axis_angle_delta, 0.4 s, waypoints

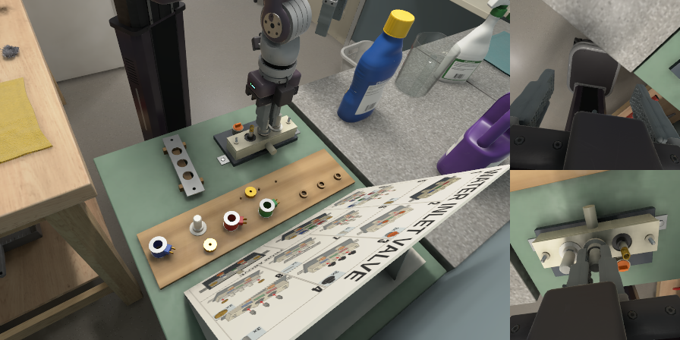R 409 -256 84, 0 0 -100, -47 -88 0, 14. L 411 49 186, 0 0 -100, 0 -100 0, 94. Base. Camera 580 -714 536, -22 57 -79, 87 49 11

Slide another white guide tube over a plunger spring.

right position: 0.0 -0.1 -0.6; rotation: -0.88 0.47 0.03 0.5; gripper: 2.9
left position: 0.0 0.1 0.0
base: 0.0 0.0 0.1
